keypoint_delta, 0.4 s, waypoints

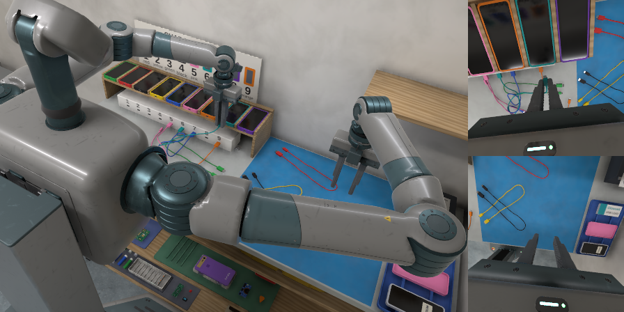R 357 742 693, 0 100 0, 88 0 -48, 40. L 3 835 1072, -1 100 -1, 88 0 -47, 11. Base. Camera 1839, 4 68 73, 100 -6 0

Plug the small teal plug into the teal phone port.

R500500500 L505523513492500507511500496 B500500500
